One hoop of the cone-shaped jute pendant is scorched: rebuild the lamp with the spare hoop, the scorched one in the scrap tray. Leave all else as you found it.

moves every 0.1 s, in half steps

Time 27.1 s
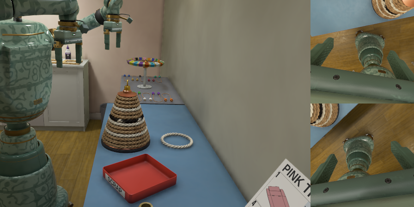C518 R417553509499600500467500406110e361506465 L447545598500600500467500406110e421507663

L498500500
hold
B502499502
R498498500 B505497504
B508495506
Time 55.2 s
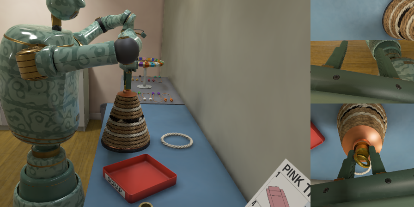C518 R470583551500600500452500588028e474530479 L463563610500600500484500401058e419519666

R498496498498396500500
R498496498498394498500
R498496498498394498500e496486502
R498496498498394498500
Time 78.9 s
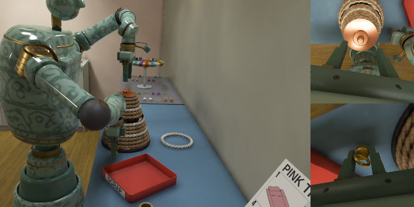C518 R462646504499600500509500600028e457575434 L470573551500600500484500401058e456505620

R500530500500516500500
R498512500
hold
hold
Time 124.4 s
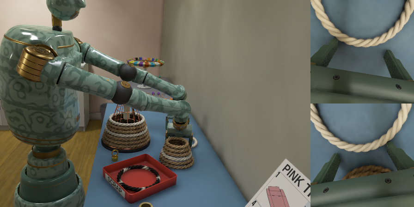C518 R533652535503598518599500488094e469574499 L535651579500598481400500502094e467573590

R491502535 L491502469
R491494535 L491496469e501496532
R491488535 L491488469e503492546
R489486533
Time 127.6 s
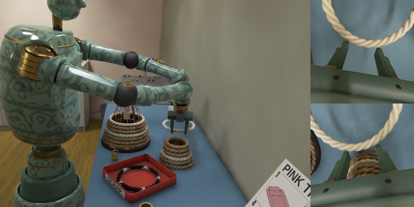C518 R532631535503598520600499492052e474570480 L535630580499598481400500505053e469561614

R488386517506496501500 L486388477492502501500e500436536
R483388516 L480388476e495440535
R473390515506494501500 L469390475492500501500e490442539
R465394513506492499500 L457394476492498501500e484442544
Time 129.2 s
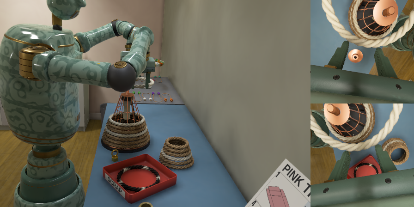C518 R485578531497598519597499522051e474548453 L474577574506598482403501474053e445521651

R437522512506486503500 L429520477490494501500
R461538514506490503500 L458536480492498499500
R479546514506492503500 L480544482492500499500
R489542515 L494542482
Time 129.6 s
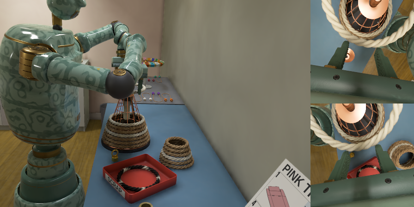C518 R477586530495598519596500528051e473554451 L464586573506598481405500469053e444523652

R491526515 L498524484
hold
hold
hold
R491514515 L501512486
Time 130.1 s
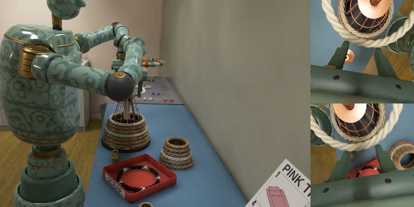C518 R477588530495598519596500528051e473556451 L464588573506598481405500469053e444525652

R491532515 L501530486
R491556515 L501554486
R493576513 L501574486
R491586513 L501584486e518554496
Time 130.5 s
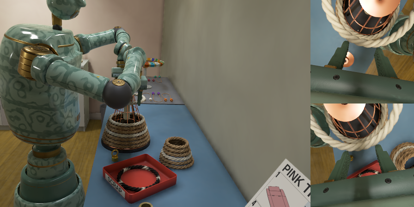C518 R477600530495598519596500528052e471563450 L464600573506598481405500469053e447532653

R491586513 L499584486
R491572513 L499570486
R491554513 L499552486
R491536513 L499534486
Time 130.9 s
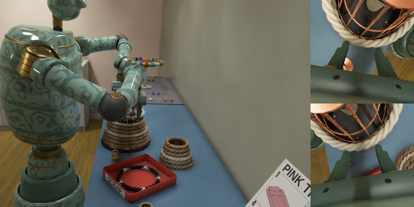C518 R477616530494598519596500528052e468573449 L464616573506598481405500469053e449542652

R491522513 L499520486
R493510515 L501508486
hold
hold
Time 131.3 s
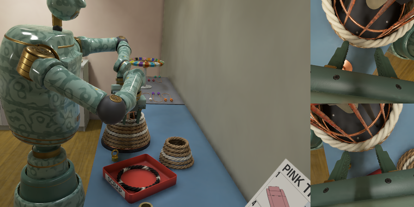C518 R477619530494598519596501528051e467574449 L464619573506598481405499469053e450544651

R499500508 L501498494494504497510
R500500502506496499520 L500498500494504497519
R500500498 L498500500
R500500496502500500536 L494500503498500498519
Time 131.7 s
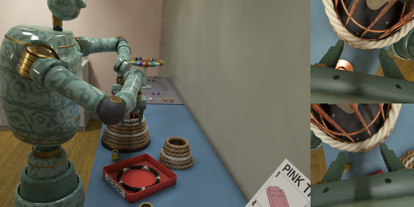C518 R477620530493598521595500530071e467575448 L464619573506597479404500470072e449545653

R500498496 L494498505
R500498496502500500518 L496498504500500500518
hold
R500496496 L498496502
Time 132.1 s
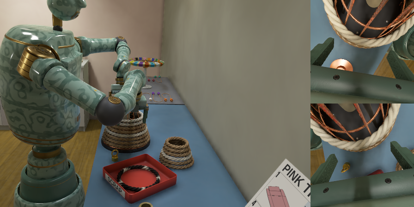C518 R477619529494597522596500530109e466575447 L463619573507597478405500470109e448545653

R499480494 L498480504
R499458494 L497456506
R500430496 L496430504
R498408498 L498410500
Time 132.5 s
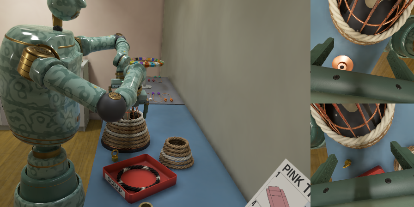C518 R477610528494597522596500530109e468570446 L463609574507597478405500470109e445539655

R498400498 L500400498
R502400498 L504398498
R515404490 L517404488
R530414479 L532414477
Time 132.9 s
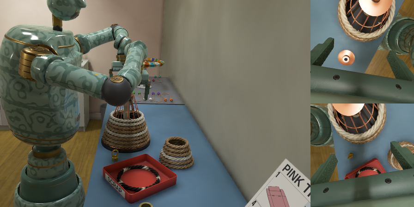C518 R479588527494597522596499530109e471557447 L465588573507597478405500470109e443526654

R551436465 L552434461498502500500
R566456455502500500500 L569454449
R575476448504500502500 L579478442498500498500
R579492446 L582494440496500498500e548496439
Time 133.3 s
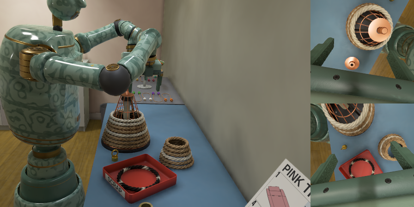C518 R490578519493597523596500530109e470548442 L477577565506597477404500471109e451520643

R579498446502500500500 L582498440496500498500
R579500446 L583500442
R581500446502502500500 L584502439498500496500
R581500446502502500500 L584502439496498496500
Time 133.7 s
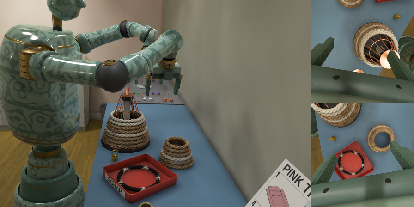C518 R511578506492596525596500529109e469545440 L498577550507597475404499471109e461522628

R579506448502500500500 L583506442496498496500
R579514448502500500500 L583516444496500496500
R574534453 L577534446
R566554457502502498500 L568554451
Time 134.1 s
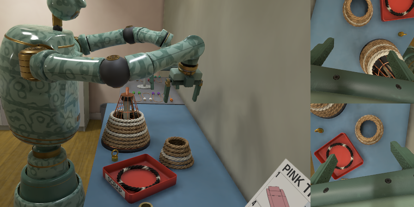C518 R526580495491596527596500529109e471543445 L514579539507596473404499471109e469528610

R549576469 L551576465498498496500
R530590481 L534592479
R515600492 L517600490e508556481
R506602497 L506602497500500498500e503552492
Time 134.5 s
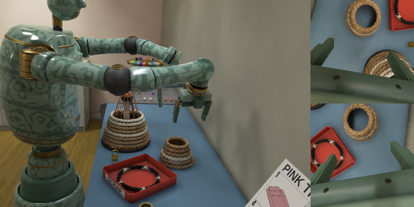C518 R536600489492596528596500529109e472551448 L524599532508596472404499471109e472541601

R502600500 L500602500e502556496
R500594502 L498596500e499556494
R500574500 L500574500e499544490
R500546500 L500548502
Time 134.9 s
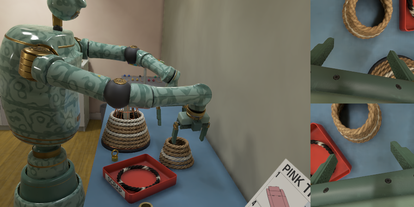C518 R536620489492596528596500529109e472562451 L524620532508596472404500471109e472552599

R498520500 L498522502
hold
L498500500
hold
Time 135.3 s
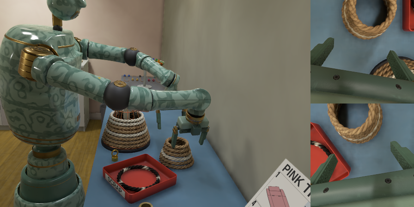C518 R536623489492596528596500529109e472563451 L524623532509596472404500471109e472554599

R500500500
hold
R498506500 L500506500
R498520500500500502500 L500518500
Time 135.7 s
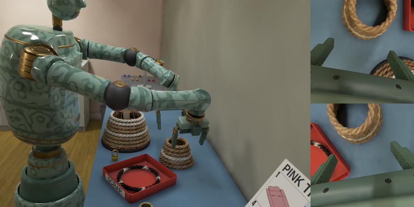C518 R536624489492596528596499529109e472563452 L524624532509596472404500471109e472554599

R498544498 L498540500
R498568498 L498564500
R500580498 L496578498
R500582498 L496580498
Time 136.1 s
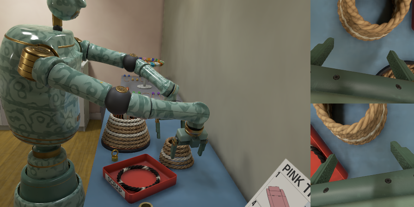C518 R536638489491596528596501529109e472569457 L524637532508596472404500471109e470563596

R498574498 L498572500
R498558502 L500558498
R499540508500500498493 L501540492500500500493
R495522515 L505522485
